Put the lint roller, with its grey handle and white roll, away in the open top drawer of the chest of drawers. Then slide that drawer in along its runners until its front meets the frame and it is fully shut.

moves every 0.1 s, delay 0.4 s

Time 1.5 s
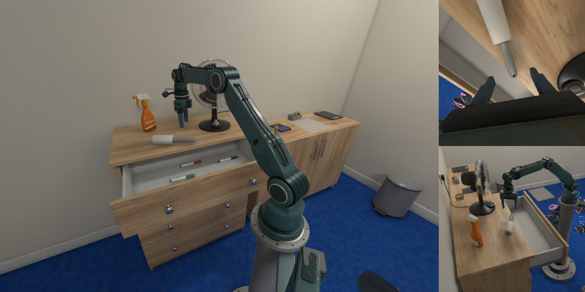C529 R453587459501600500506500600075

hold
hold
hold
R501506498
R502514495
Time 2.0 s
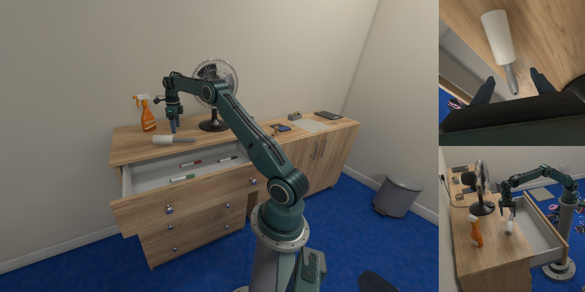C529 R446593459500600500502500600075

R503522493500499500500
R503526494
R503529496
R502528497
R501523499
R500517500
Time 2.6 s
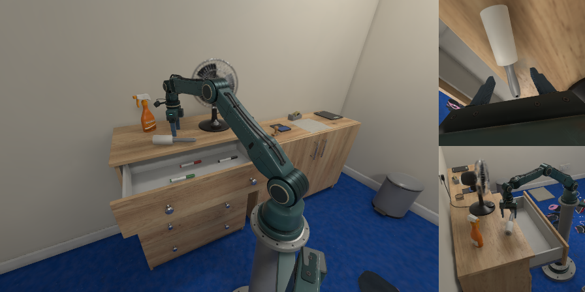C529 R447598457500600500501500600075

R500509500
hold
R500500500
R500500500
hold
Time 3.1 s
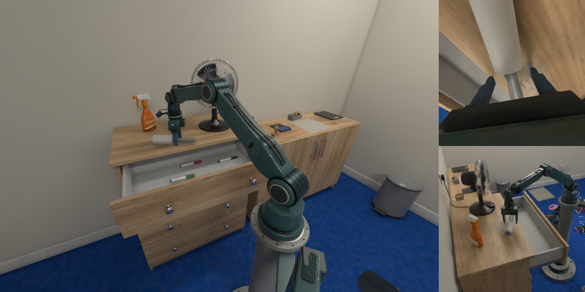C529 R447609457500600500501500600075

R500500500500500500460
R500500500500500500460
R500500500500500500460
R500500500500500500460
R500500500500500500460
R500500500500500500465
hold
